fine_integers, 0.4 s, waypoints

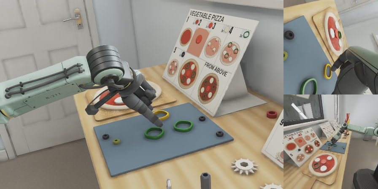R 589 -182 919, 50 -27 -83, 49 87 1, 53, tips 20 7 149, 19 105 150, 8 53 89, -13 49 80. Base. Camera 103 -758 1299, 57 72 -39, 74 -66 -12
58882,-18226,91861,6432,24703,-1906,5310,1958,666,14873,1920,10519,15009,798,5253,8944,-1307,4852,7956,0,0,0

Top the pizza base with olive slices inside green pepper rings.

57613,-20421,90717,6566,24732,-2002,5332,1937,656,14874,1895,10542,15021,801,5254,8889,-1305,4851,7967,-4,1,0
